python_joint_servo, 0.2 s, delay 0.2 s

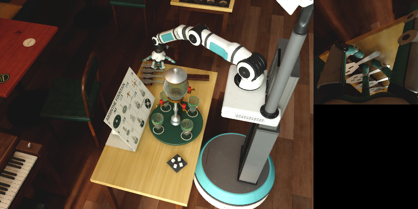R joints 31 83 46 2 49 -134, 670 -354 12, 4 1 -100, -20 98 0, 28, tips 0 -22 133, 113 -37 129, 13 18 133, -13 18 133, -112 -37 130. Torso joints 773. Base. Camera 169 1205 1609, 20 -59 -78, -96 -27 -5
arm.servo_j([0.538, 1.441, 0.805, 0.043, 0.861, -2.339])
arm.gripper.move(0.028)
arm.move_thumb(0.000, -0.022, 0.133)
arm.move_index(0.113, -0.037, 0.129)
arm.move_middle(0.013, 0.018, 0.133)
arm.move_ring(-0.013, 0.018, 0.133)
arm.move_little(-0.112, -0.037, 0.130)
torso.move(0.773)
base.move(0.000, 0.000, 0.000)

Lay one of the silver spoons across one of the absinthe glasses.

arm.servo_j([0.538, 1.440, 0.804, 0.042, 0.860, -2.338])
arm.gripper.move(0.019)
arm.move_thumb(0.000, -0.017, 0.133)
arm.move_index(0.112, -0.037, 0.129)
arm.move_middle(0.010, 0.014, 0.133)
arm.move_ring(-0.010, 0.014, 0.133)
arm.move_little(-0.113, -0.036, 0.129)
